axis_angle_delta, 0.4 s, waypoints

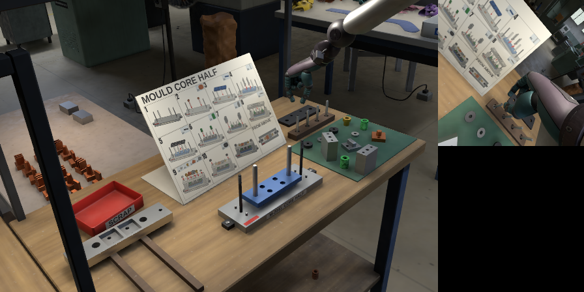R 707 57 134, 0 0 -100, 87 50 0, 7, tips 15 31 124, 16 62 126, 6 44 74, -10 40 66, -22 39 60. Base. Camera -263 855 702, 76 -41 -50, -50 -87 -6

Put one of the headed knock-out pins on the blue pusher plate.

position: 0.8 -1.0 -6.2; rotation: -0.26 -0.16 0.95 0.6; gripper: 0.7; index: 0.1 0.1 0.0; middle: 0.0 0.0 0.0; ring: 0.0 -0.1 0.0; little: 0.0 0.0 0.0
base: 0.0 0.0 0.0
